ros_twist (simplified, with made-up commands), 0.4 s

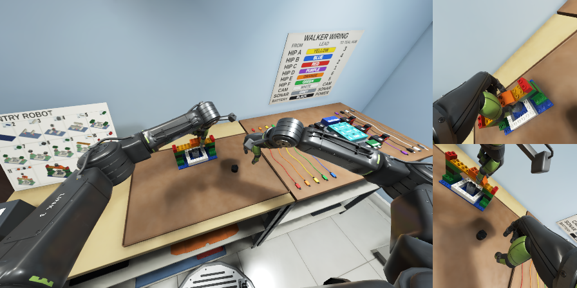R 480 -193 111, 0 1 -100, 97 25 0, 27, tips 15 18 124, 15 75 125, 7 43 74, -10 40 66, -21 39 59. L 603 5 107, -4 15 -99, -98 -20 0, 17, tips 16 -24 124, 15 -69 126, 7 -45 63, -10 -43 56, -22 -42 51. Base. Camera 106 -12 548, 72 -8 -69, -12 -99 0

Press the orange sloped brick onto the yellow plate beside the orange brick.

right_twist: {linear: {x: 0.013, y: 0.038, z: -0.042}, angular: {x: 0.00, y: 0.00, z: 0.00}}
right_gripper: {position: 0.027}
right_thumb: {thumb_x: 0.000, thumb_y: 0.000, thumb_z: 0.000}
right_index: {index_x: 0.000, index_y: 0.000, index_z: 0.000}
right_middle: {middle_x: 0.000, middle_y: 0.000, middle_z: 0.000}
right_ring: {ring_x: 0.000, ring_y: 0.000, ring_z: 0.000}
right_little: {little_x: 0.000, little_y: 0.000, little_z: 0.000}
left_twist: {linear: {x: -0.007, y: 0.019, z: 0.069}, angular: {x: -0.02, y: 0.00, z: -0.09}}
left_gripper: {position: 0.025}
left_thumb: {thumb_x: -0.002, thumb_y: 0.013, thumb_z: 0.001}
left_index: {index_x: 0.000, index_y: -0.013, index_z: 0.001}
left_middle: {middle_x: 0.000, middle_y: 0.003, middle_z: 0.014}
left_ring: {ring_x: 0.001, ring_y: 0.004, ring_z: 0.016}
left_little: {little_x: -0.001, little_y: 0.003, little_z: 0.011}
cmd_vel: {linear: {x: 0.000, y: 0.000}, angular: {z: 0.000}}
